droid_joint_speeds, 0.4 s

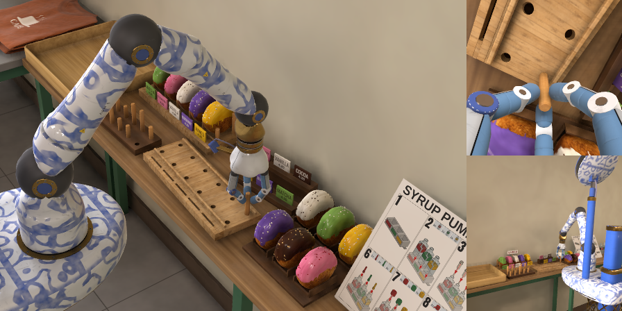R joints 26 29 12 109 -7 41 -6, 489 -122 81, 3 1 -100, 100 -7 3, 13, tips 0 -14 147, 12 7 147, -13 7 147. Torso joints 508. Base. Camera -320 -1092 1170, 49 62 -61, 80 -60 3

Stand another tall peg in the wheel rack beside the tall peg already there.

[0.00, 0.00, 0.00, 0.00, 0.00, 0.00, 0.00, 0.83, 0.000, -0.012, 0.000, 0.010, 0.005, 0.000, -0.008, 0.005, 0.000, 0.000, 0.000, 0.000, 0.000]
